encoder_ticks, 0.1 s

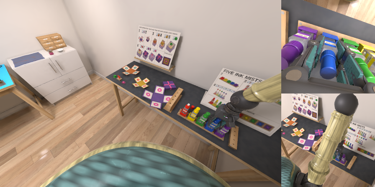R joints 155 19 -14 137 -37 -17 41, 483 -375 72, 1 0 -100, 44 90 0, 29. Torso joints 594. Camera 128 16 623, 67 14 -73, 21 -98 0
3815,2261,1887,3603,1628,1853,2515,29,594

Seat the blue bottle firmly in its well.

3816,2259,1888,3604,1631,1852,2519,39,595
